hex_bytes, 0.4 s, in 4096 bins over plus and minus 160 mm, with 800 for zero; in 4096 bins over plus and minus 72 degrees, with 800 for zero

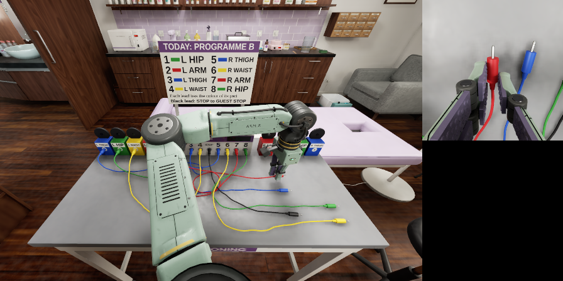R 246 465 378, 3 100 0, 15 0 -99, 12. Base. Head 0 39. Camera 512, 0 63 78, 100 0 0

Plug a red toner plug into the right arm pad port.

84373966C81B800485FFF800800800800800
